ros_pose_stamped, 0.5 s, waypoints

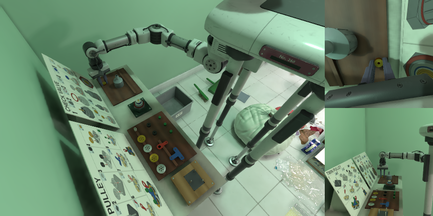R 735 383 22, -2 1 -100, 9 100 0, 21. Base. Camera -26 678 744, 41 -44 -80, -74 -68 -1
pose: {position: {x: 0.7345, y: 0.3829, z: 0.0220}, orientation: {x: -0.046, y: -0.999, z: -0.003, w: 0.008}}
gripper: {position: 0.0211}
base: {forward: 0.0000, left: 0.0000, turn_left: 0.000}

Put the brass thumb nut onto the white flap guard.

pose: {position: {x: 0.6896, y: 0.3790, z: 0.0859}, orientation: {x: 0.111, y: -0.994, z: -0.002, w: 0.008}}
gripper: {position: 0.0009}
base: {forward: -0.0001, left: 0.0000, turn_left: 0.000}
